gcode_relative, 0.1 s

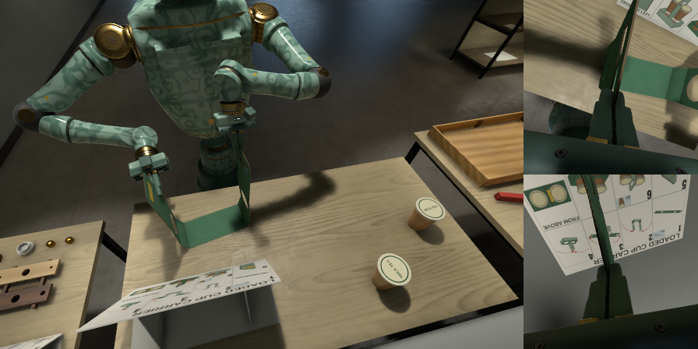R 417 -256 231, 97 3 -26, -1 100 8, 1. L 406 10 299, 34 -8 -94, 1 -100 9, 1. Base. Camera 929 -121 826, -60 23 -77, 38 93 -1

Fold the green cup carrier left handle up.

T1 G91 G1 X0.2 Y13.5 Z-0.4 A-0.5 B-0.1 C0.1 S0.0
T2 G91 G1 X0.7 Y-14.7 Z-1.1 A0.7 B-0.2 C0.2 S0.0
